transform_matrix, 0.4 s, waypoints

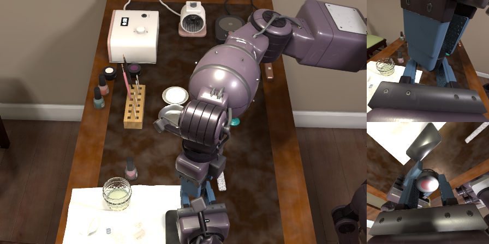R 769 168 235, 1 -2 -100, -50 -86 1, 41. L 772 169 194, 18 -98 0, -98 -18 -2, 38. Camera 806 760 1047, 0 -68 -73, -100 -2 2
right matrix: 0.864 -0.503 0.011 0.769 -0.503 -0.864 -0.016 0.168 0.017 0.008 -1.000 0.235; gripper: 0.041
left matrix: -0.025 -0.982 0.185 0.772 -0.002 -0.185 -0.983 0.169 1.000 -0.025 0.003 0.194; gripper: 0.038

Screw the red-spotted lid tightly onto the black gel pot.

right matrix: 0.125 -0.992 0.011 0.771 -0.992 -0.125 -0.022 0.170 0.023 -0.008 -1.000 0.233; gripper: 0.031
left matrix: -0.022 -0.981 0.192 0.773 0.001 -0.192 -0.981 0.168 1.000 -0.021 0.005 0.195; gripper: 0.028
